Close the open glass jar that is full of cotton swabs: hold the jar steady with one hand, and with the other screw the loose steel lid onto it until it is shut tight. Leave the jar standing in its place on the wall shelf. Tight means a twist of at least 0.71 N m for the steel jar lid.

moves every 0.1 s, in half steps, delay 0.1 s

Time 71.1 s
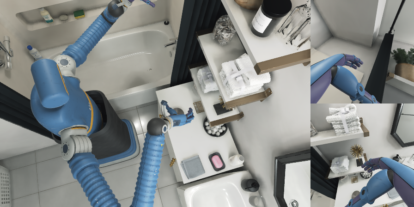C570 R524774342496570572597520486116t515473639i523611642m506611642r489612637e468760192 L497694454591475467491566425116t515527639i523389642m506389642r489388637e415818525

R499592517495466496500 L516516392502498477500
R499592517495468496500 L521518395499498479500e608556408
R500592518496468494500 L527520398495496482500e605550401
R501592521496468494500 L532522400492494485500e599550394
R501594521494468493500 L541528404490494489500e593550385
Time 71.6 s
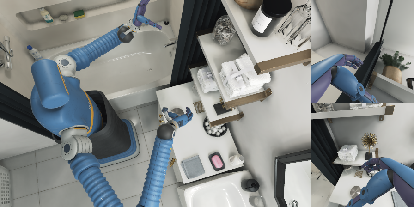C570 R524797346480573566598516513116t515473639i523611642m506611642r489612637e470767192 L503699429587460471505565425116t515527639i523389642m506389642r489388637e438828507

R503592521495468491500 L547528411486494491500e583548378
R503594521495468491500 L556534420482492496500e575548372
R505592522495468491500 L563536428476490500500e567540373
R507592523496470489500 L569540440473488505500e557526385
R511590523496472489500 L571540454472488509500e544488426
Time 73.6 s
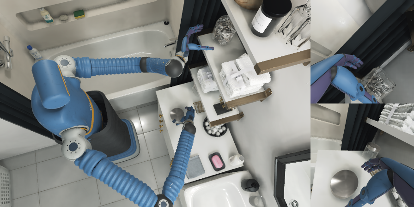C570 R542883363471593525554495584116t515473639i523611642m506611642r489612637e501797223 L561733422594500534534500406116t515527639i523389642m506389642r489388637e477832442

hold
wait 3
R495492502 L494494504
hold
L494494504
hold
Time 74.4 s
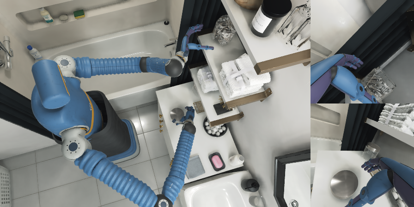C570 R542882363471593525554494584116t515473639i523611642m506611642r489612637e501796223 L561733422594500534534501406116t515527639i523389642m506389642r489388637e477832442

hold
R489504510 L506498507
R480514519 L516500512497500501500
R467528531 L534502523e502496501
R462538537e519510534 L546502529e502492505
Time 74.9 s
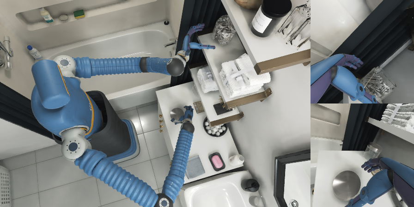C570 R540885366471593525554494584116t515473639i523611642m506611642r489612637e502797224 L564733423594500534534500406116t515527639i523389642m506389642r489388637e477832442

R467542531 L552504531e501492503
R479538521 L549502528e504492497
R487534509 L543500521e504492495
R491528500 L541502517e504492495
R495514496 L537496515
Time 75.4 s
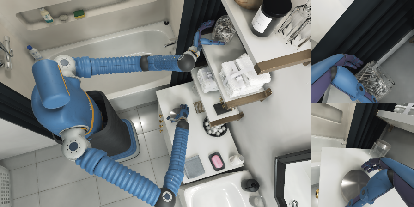C570 R534896371471593525554495584116t515473639i523611642m506611642r489612637e505800230 L578735430594501534534500406116t515527639i523389642m506389642r489388637e478829443

R495504496 L530498516
L523500513
R496496500 L513500510
L505496504
hold
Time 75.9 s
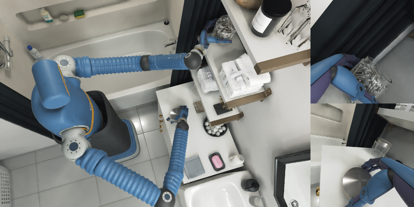C570 R534898370471593525554494584116t515473639i523611642m506611642r489612637e505801230 L585736433594500534534500406116t515527639i523389642m506389642r489388637e479827442

hold
Rt500502501i500498500m500498500r500498500 L495498502t500499501i500502500m500502500r500502500
Rt500505502i500495500m500495500r500495500 L496498503t500496502i500505500m500505500r500505500
Rt500507502i500492500m500492500r500492500 Li500505500m500505500r500505500
Rt500509502i500490500m500490500r500490500 Li500505500m500505500r500505500
Rt500510501i500490500m500489500r500490500 Lt500496501i500505500m500505500r500505500
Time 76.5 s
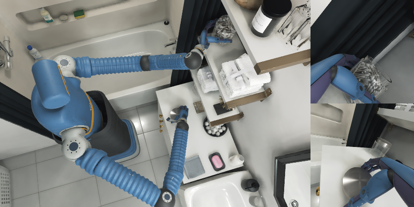C570 R534898370471593525554494584113t515478641i523605642m506606642r490606637e505801230 L585736433594500534534500406115t515524640i523394642m506393642r490393637e479827442

Rt500508503i500490500m500489500r500490500 Lt500494501i500501500m500501500r500505500
Rt500507502i500497501m500499500r500496500 Li500499500m500499500r500505500
Rt500526504i499489501m500496500 Lt500485504i500510501m500505500r500503500
R496498503t501544503i499480500m500491500 Lt500469505i499520501m500511500r500505501
Rt501545501i498474499m500486499r500492500 Lt501455504i499527500m500515500r500508501
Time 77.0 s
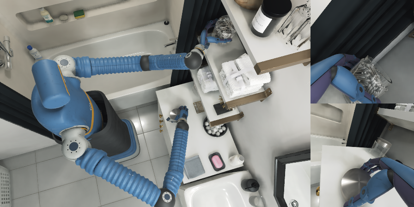C570 R534898370471593525554495584100t515485642i523599643m506600642r490596637e505801230 L585736433594500534534500406106t515518641i523397642m506396642r490396637e479827442

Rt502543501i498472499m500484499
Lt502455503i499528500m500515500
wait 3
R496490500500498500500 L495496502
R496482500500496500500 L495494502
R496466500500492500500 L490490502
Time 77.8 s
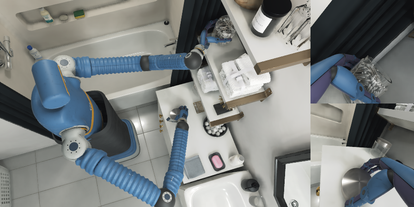C570 R533897370471593524554495584098t515486642i523599643m506600642r489596637e505801230 L585736433594500534534500406103t515516642i523398642m506397642r489396637e479827442

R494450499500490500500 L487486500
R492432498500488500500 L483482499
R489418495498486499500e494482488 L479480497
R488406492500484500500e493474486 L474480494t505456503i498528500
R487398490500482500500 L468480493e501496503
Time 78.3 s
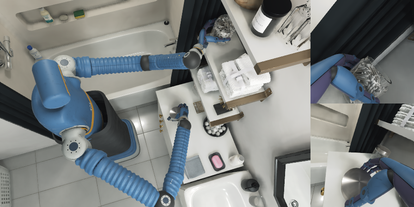C570 R532881369469593521544495590098t515486642i523599643m506600642r489595637e503795225 L582733432594501534534500406103t513516642i523398642m506397642r489396637e479827442

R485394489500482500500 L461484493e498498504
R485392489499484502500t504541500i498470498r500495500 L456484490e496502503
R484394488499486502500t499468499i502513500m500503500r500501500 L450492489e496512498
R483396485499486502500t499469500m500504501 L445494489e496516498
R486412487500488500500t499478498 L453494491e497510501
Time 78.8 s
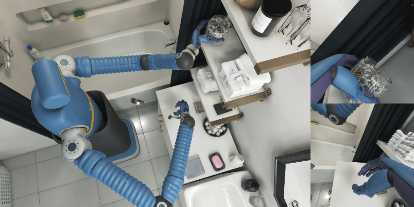C570 R529854365466593516530495595064t516506647i522581642m506587641r489589637e499786220 L571731429594500534534500406103t514516642i522397642m505397642r489396637e478828443

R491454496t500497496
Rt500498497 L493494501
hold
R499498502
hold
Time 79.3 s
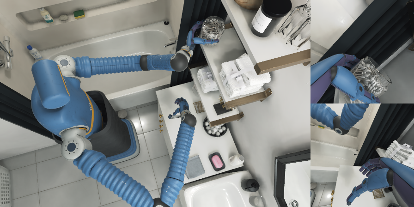C570 R528846364465593515527495596081t515494641i523589642m506589642r489590637e499784219 L567731428594501534534500406103t514516642i522397642m505397642r489396637e478829444

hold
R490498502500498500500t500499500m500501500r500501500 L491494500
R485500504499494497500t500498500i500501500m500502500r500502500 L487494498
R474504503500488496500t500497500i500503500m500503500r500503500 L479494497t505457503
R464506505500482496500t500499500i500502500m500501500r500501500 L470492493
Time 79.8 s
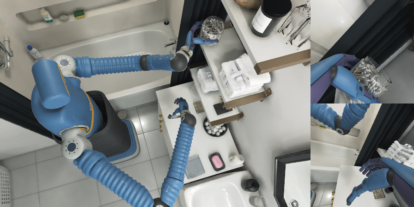C570 R526846364465593514525495597082t515493642i523590642m506590642r489590637e499785220 L566731427594500534534500406103t514516642i522397642m505397642r489396637e478829443

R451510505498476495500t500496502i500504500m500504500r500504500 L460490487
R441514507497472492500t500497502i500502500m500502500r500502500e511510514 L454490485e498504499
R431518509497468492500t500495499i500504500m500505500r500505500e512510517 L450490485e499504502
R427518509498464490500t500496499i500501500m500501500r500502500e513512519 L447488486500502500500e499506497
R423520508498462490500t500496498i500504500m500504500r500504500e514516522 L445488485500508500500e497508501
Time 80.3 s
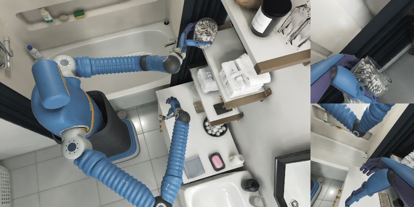C570 R514850365469595505502495600091t515488643i523594642m506594642r489595637e501787222 L557729424594500534534500406103t516516642i522397642m505397642r489397638e477829444

R422518510497462492500t500499499i500501500m500501500r500501500e516514523 L445484485500512500500
R424522510497462492500t500496499i500504500m500504500r500503500e518514531 L447486486500516500500
R425526513500464491500t500499498i499500500m500500499r500499500e519518535 L449486487500522500500
R428534517500464491500t500497499i499503500m500503500r500503500e521520539 L449484487501526498500t502457503
R430540522502464492500t500501500i499500500m500499500r500501500e524524547 L448484488501528498500
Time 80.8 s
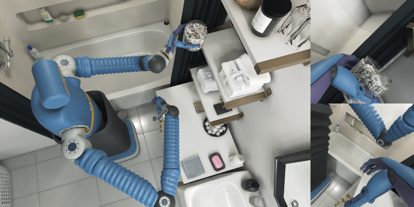C570 R494857366478597494467498594100t515484642i523598642m506598642r489599637e505790229 L544727419598501521521500402103t516516642i522397642m505397642r489397638e476832444

R432550527504462491500t500497500i500503500m500503500r500504500 L448486488500528500500
R436554532506462492500t500495499i500506500m500506500r500506500 L450482489500528500500
R439560535506464492500t500491498i501509500m500510500r500509500 L452482488500528500500
R440566538506464492500t500492498i500509500m500509500r500509500e524544567 L453484491500528500500e495514502
R439568540508464493500m500506500e522546570 L452482493501528498500
